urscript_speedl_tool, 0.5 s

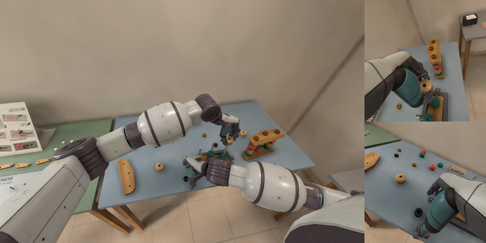R 31 697 335, -22 97 -6, -27 0 96, 72, tips 21 -3 154, 22 124 155, 8 54 93. L 227 552 443, 15 97 -18, -77 0 -64, 32, tips 21 -32 153, 34 -84 155, 9 -84 154. Camera 1528, 0 70 72, 100 0 0

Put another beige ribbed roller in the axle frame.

speedl(in_tool([0.000, 0.000, 0.000, 0.00, 0.00, 0.00]), a=5) # right
rq_move(159) # right
set_thumb([0.000, 0.032, -0.010]) # right
set_index([-0.002, -0.035, -0.006]) # right
set_middle([0.000, 0.000, 0.000]) # right
speedl(in_tool([-0.005, -0.001, 0.019, 0.00, 0.00, 0.00]), a=5) # left
rq_move(219) # left
set_thumb([0.000, 0.000, 0.000]) # left
set_index([0.000, 0.000, 0.000]) # left
set_middle([0.000, 0.000, 0.000]) # left
